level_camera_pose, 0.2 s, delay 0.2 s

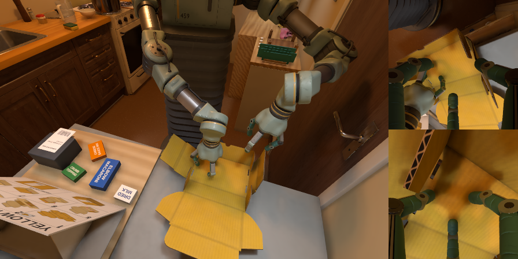R 70 632 407, -1 100 0, 96 1 -29, 56, tips 0 -39 146, 29 18 145, -30 17 145. L 228 487 411, -17 98 5, 94 18 -28, 73, tips 0 45 147, 38 -22 147, -39 -23 147. Base. Camera 649, 2 72 70, 100 -3 0
R518658352499600500596501471056t500500500i500500500m500500500 L557622353483598505594518472073t500500500i500500500m500500500 B500500500

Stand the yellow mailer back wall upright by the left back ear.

R517661352500600500596500471061t500501501i504501502m497502502 L559621344486599505595515471051t500491499i490506498m509506498
